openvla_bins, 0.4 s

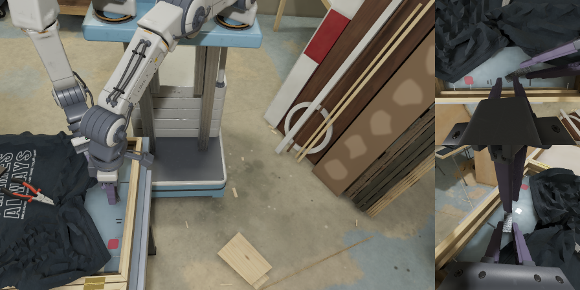R -290 99 767, 33 93 18, -83 37 -42, 20. L -261 123 722, -20 65 73, -15 -76 64, 24. Camera 702, 10 -63 -77

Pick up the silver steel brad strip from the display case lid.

128 126 130 128 128 128 59 127 127 129 126 182 180 76
